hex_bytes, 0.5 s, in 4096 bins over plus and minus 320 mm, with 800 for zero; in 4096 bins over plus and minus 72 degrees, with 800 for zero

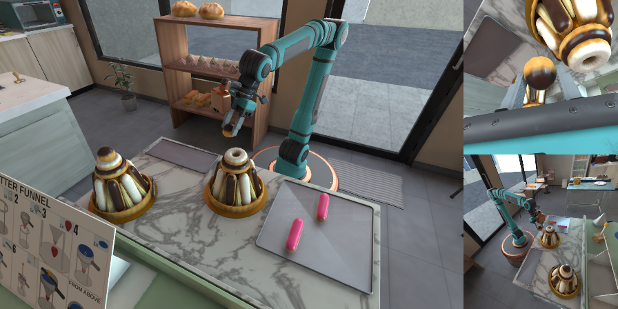R -9 439 703, -37 90 -24, 56 1 -83, 48. Camera 1444, 0 62 78, 100 0 0

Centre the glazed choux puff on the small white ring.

88096D7377EB7F27D2930
